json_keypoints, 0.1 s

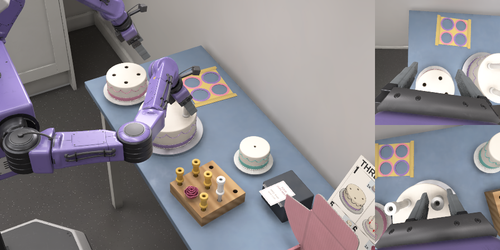R 641 -72 133, 44 3 -90, 9 -100 1, 46. L 608 238 184, 46 -7 -88, -15 -99 0, 94. Base. Camera -41 -1410 1474, 33 65 -69, 89 -45 1
{"right": {"points": [588.4, -75.9, 241.1, 638.1, -39.1, 133.2, 644.0, -104.5, 133.5]}, "left": {"points": [552.8, 246.5, 289.9, 599.7, 181.7, 183.8, 616.9, 294.4, 183.8]}, "base": [0.0, 0.0, 0.000]}

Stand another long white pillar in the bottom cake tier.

{"right": {"points": [589.6, -75.8, 245.2, 638.8, -35.6, 137.2, 645.3, -107.6, 137.5]}, "left": {"points": [553.5, 246.3, 289.6, 600.3, 181.5, 183.5, 617.5, 294.2, 183.5]}}
